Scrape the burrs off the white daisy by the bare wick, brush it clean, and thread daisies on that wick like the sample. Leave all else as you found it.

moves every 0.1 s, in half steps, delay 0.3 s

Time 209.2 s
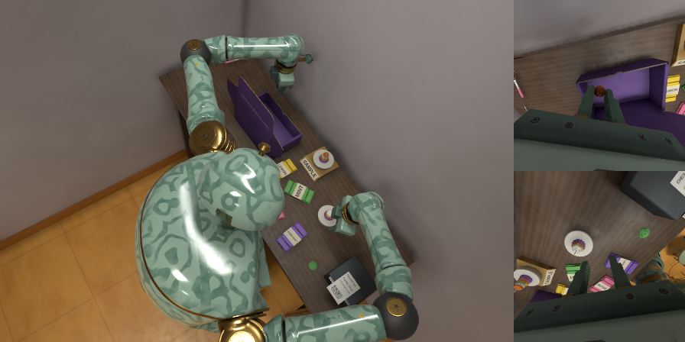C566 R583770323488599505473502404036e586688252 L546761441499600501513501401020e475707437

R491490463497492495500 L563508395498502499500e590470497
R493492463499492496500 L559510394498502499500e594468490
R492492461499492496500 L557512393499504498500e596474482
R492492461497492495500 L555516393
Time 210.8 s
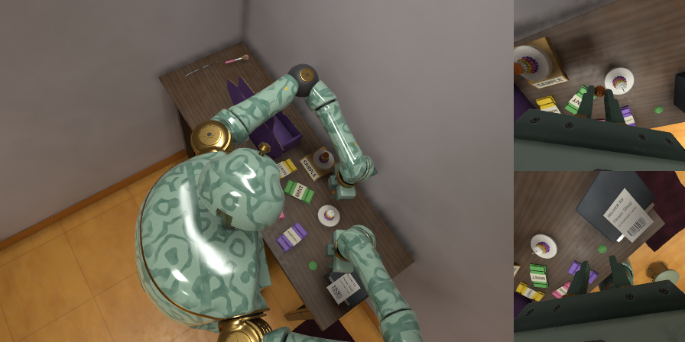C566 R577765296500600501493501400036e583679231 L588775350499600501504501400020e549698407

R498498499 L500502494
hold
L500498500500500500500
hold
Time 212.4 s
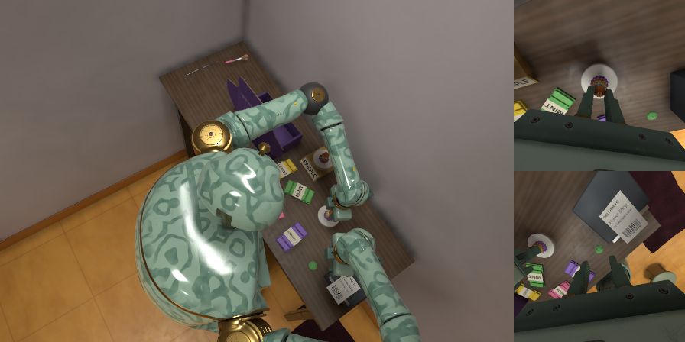C566 R577764294500600500495500400036e583679229 L587786338500600500503500400020e555704398

L500494500
L498470499
L494444500
L478428507
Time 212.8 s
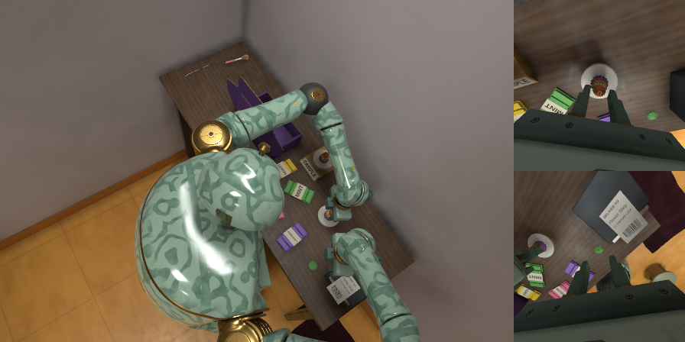C566 R577764294500600500495500400036e583679229 L586786338500600500503500400032e555704398

L457420514
L444420518
L439424519
L442432518
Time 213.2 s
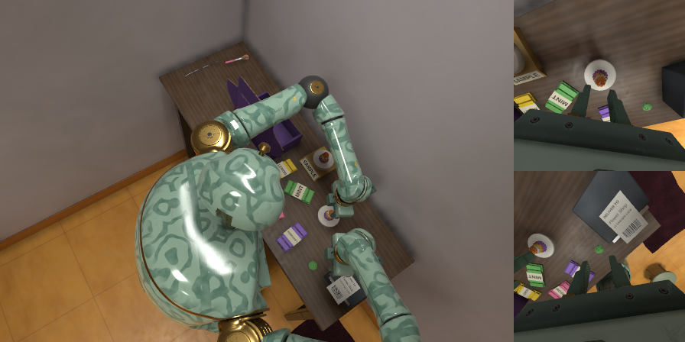C566 R577764294500600500495500400036e583679229 L583773339500600500503500400032e551693402

L446440515
L458452512
L468466510
L482482506
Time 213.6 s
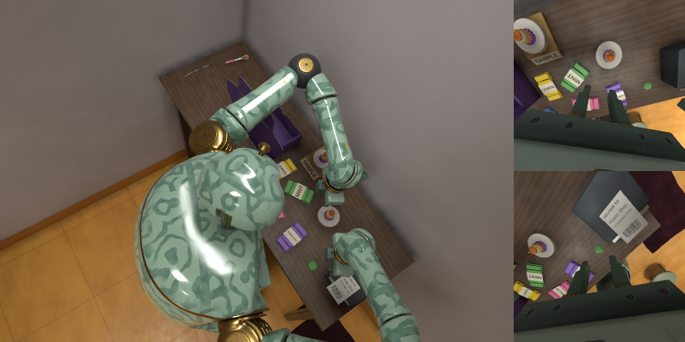C566 R577764294500600500495500400036e583679229 L570757344501600500503500400032e543682409

hold
hold
hold
hold
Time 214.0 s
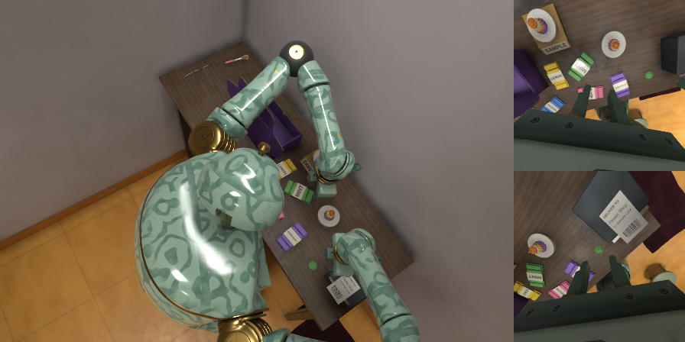C566 R577764294500600500495500400036e583679229 L565751345500600500503500400032e540679411

hold
hold
hold
hold
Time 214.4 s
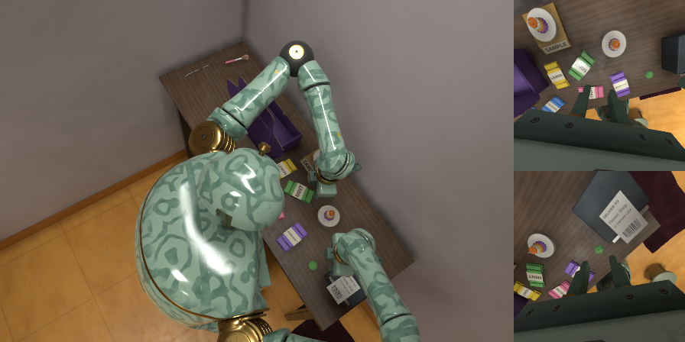C566 R577764294500600500495500400036e583679229 L565751345500600500503500400032e540679411

hold
hold
hold
hold
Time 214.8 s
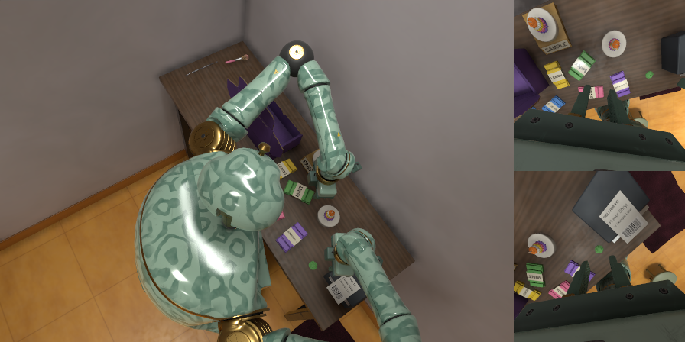C566 R577764294500600500495500400036e583679229 L565751345500600500503500400032e540679411

hold
hold
hold
hold
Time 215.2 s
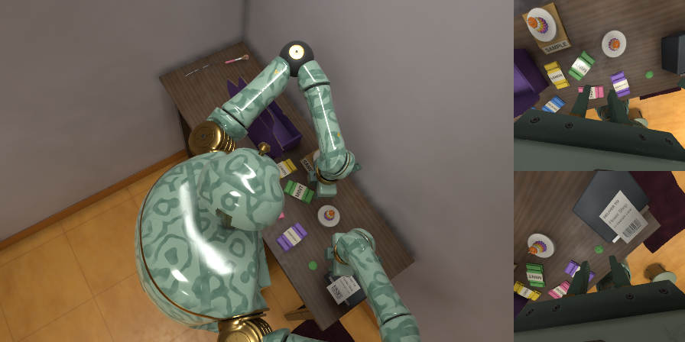C566 R577764294500600500495500400036e583679229 L565751345500600500503500400032e540679411

done
